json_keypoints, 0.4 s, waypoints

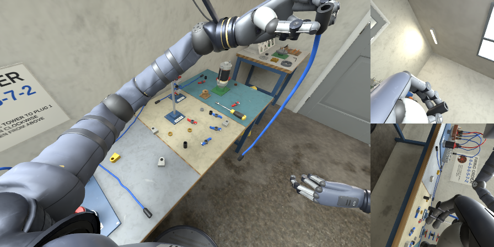R 409 -324 142, 76 38 -52, -45 89 0, 29, tips 15 25 124, 24 69 125, 6 69 125, -10 40 66, -21 40 59. L 425 -111 585, -80 -60 2, -53 68 -50, 11, tips 15 -33 124, 26 -57 126, 7 -60 126, -10 -43 56, -22 -42 51. Base. Camera 127 19 639, 65 16 -74, 24 -97 0
{"right": {"points": [317.0, -370.2, 204.6, 419.5, -346.2, 142.0, 397.5, -302.4, 142.0], "thumb": [15.3, 24.8, 124.2], "index": [24.1, 68.7, 125.4], "middle": [6.1, 69.1, 125.1], "ring": [-9.7, 40.3, 66.1], "little": [-21.2, 39.6, 59.3]}, "left": {"points": [520.5, -38.8, 582.6, 416.6, -100.6, 577.8, 433.1, -121.8, 593.1], "thumb": [15.1, -32.7, 124.4], "index": [26.1, -57.3, 125.9], "middle": [7.0, -59.8, 125.6], "ring": [-10.2, -43.1, 55.7], "little": [-22.1, -42.3, 50.8]}, "base": [0.0, 0.0, 0.000]}

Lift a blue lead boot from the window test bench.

{"right": {"points": [317.0, -370.5, 204.6, 419.5, -346.4, 142.0, 397.6, -302.7, 141.9], "thumb": [15.0, 25.3, 124.2], "index": [24.1, 68.8, 125.4], "middle": [6.0, 69.2, 125.0], "ring": [-9.7, 40.3, 65.9], "little": [-21.0, 39.6, 59.3]}, "left": {"points": [520.4, -39.2, 582.4, 419.4, -104.8, 580.3, 430.1, -118.5, 590.3], "thumb": [19.1, -54.9, 116.2], "index": [20.7, -41.9, 119.8], "middle": [6.3, -53.2, 123.0], "ring": [-10.6, -42.6, 55.5], "little": [-21.6, -42.3, 50.7]}, "base": [-3.1, 0.0, 0.007]}
